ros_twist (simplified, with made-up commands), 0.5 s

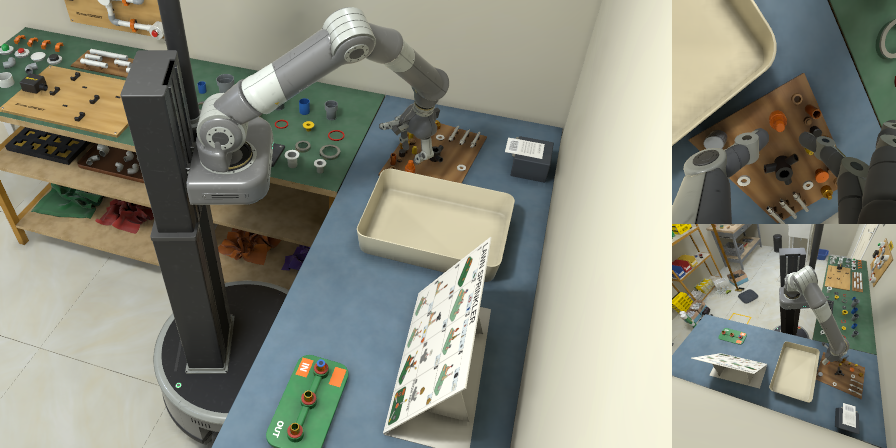R 577 253 97, -9 15 -99, -52 84 17, 40, tips 0 -33 176, 30 123 158, 0 31 178, -30 124 157. Base. Camera 337 -1371 1413, 0 70 -71, 100 -1 0

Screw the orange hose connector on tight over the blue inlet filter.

twist: {linear: {x: -0.001, y: 0.001, z: -0.099}, angular: {x: 0.00, y: 0.00, z: 0.00}}
gripper: {position: 0.040}
thumb: {thumb_x: 0.000, thumb_y: 0.000, thumb_z: 0.000}
index: {index_x: 0.000, index_y: 0.000, index_z: 0.000}
middle: {middle_x: 0.000, middle_y: 0.000, middle_z: 0.000}
ring: {ring_x: 0.000, ring_y: 0.000, ring_z: 0.000}
cmd_vel: {linear: {x: 0.000, y: 0.000}, angular: {z: 0.000}}
